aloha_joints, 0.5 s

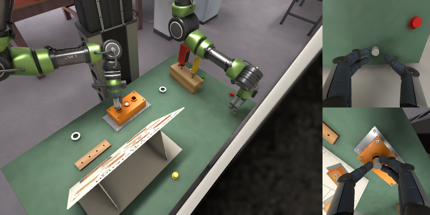R joints -80 -41 125 -38 -98 -70, 163 -139 951, 0 0 -100, -87 49 0, 13, tips 0 -15 145, 12 14 146, -12 16 147. L joints 6 3 84 -40 -84 -93, 474 334 905, -1 0 -100, 0 100 0, 32, tips 0 25 146, 12 -24 147, -12 -24 146. Torso joints 816. Base. Camera 657 -339 1604, -45 41 -79, 62 78 6
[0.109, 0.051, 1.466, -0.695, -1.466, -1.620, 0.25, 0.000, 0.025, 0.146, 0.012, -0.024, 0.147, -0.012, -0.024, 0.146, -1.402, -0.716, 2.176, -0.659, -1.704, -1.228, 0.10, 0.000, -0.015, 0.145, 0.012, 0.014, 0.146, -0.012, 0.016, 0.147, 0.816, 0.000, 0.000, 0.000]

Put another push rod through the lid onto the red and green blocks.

[0.106, 0.053, 1.459, -0.699, -1.461, -1.612, 0.25, 0.000, 0.025, 0.146, 0.012, -0.024, 0.147, -0.012, -0.024, 0.146, -1.398, -0.716, 2.175, -0.659, -1.701, -1.231, 0.00, 0.000, -0.010, 0.144, 0.012, 0.011, 0.145, -0.012, 0.013, 0.145, 0.816, 0.000, 0.000, 0.000]
